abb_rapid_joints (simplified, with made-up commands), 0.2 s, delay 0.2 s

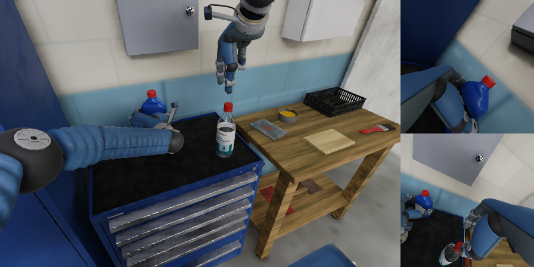R joints 156 -14 -24 106 -133 23 150, 710 -401 1291, 1 1 -100, 95 -33 1, 52, tips 26 36 198, 42 114 200, 12 114 200, -18 64 106. L joints 87 -16 52 50 27 67 16, 963 -171 1074, 84 -45 -31, -47 -88 0, 108, tips 26 -7 198, 41 -141 200, 9 -141 200, -19 -69 90. Torso joints 383. Camera 105 -39 1563, 75 -32 -58, -39 -92 0
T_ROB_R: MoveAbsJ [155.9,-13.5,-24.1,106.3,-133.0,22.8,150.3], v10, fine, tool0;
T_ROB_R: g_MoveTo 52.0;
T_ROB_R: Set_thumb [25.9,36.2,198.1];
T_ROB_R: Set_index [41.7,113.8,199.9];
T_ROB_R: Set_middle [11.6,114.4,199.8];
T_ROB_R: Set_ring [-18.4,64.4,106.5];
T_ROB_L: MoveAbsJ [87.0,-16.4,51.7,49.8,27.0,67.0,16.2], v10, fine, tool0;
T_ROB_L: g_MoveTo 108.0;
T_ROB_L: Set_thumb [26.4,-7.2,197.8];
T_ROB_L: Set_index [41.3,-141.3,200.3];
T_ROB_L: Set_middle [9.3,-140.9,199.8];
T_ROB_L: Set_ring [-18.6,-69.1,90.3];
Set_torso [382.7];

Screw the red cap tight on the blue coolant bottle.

T_ROB_R: MoveAbsJ [155.5,-14.2,-25.6,106.5,-133.1,23.5,150.3], v30, fine, tool0;
T_ROB_R: Set_thumb [25.9,36.1,198.4];
T_ROB_R: Set_index [41.7,113.7,199.9];
T_ROB_R: Set_middle [11.5,114.4,200.0];
T_ROB_R: Set_ring [-18.4,64.4,106.6];
T_ROB_L: MoveAbsJ [86.3,-16.7,51.3,49.0,26.6,66.8,16.6], v20, fine, tool0;
T_ROB_L: g_MoveTo 93.1;
T_ROB_L: Set_thumb [29.5,-29.5,197.7];
T_ROB_L: Set_index [41.3,-132.9,200.5];
T_ROB_L: Set_middle [9.6,-129.4,198.7];
T_ROB_L: Set_ring [-18.5,-68.7,90.2];
